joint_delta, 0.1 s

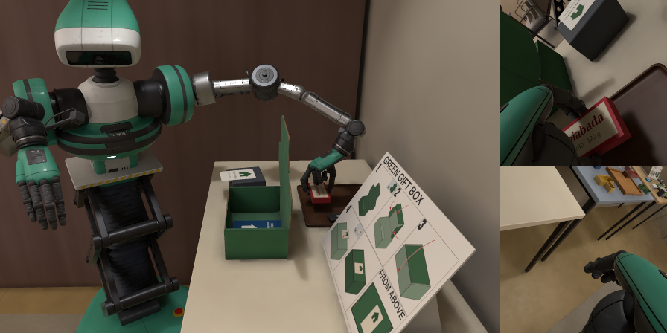R joints 51 54 -20 134 53 -105 47, 450 -217 215, 0 -1 -100, 100 0 0, 96, tips 15 -12 123, 21 106 124, 4 106 125, -13 107 122, -28 104 102. L joints -58 120 25 49 157 -94 -152, 436 529 57, 12 -7 -99, 47 88 0, 49, tips 15 -19 124, 24 -83 126, 7 -84 125, -10 -41 57, -21 -41 52. Torso joints 216. Base. Camera 1308 -236 626, -79 46 -39, 51 86 -1

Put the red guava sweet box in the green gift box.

R499501500500500501500500 L619469502546444455578485t502469491i499517498m499516497r499499499l500500500 B500500500
